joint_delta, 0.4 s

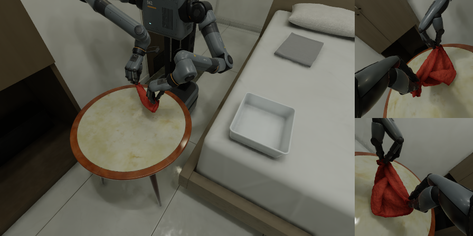R joints 99 36 -94 113 -135 73 -76, 484 68 693, 20 2 -98, 97 12 21, 0, tips 16 37 124, 24 51 125, 6 50 125, -13 48 121. L joints 12 45 -2 116 78 -75 -31, 540 226 698, 11 -18 -98, -50 84 -21, 0, tips 15 -37 124, 24 -51 125, 6 -52 125, -13 -47 121. Torso joints 402. Camera 1032 609 1285, -57 -29 -77, -49 87 3

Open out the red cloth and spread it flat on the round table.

R471500473451469458491500t503524490i499484493m500493496r500500500 L599457418368466533465500t505476490i499515494m500507496r500499500
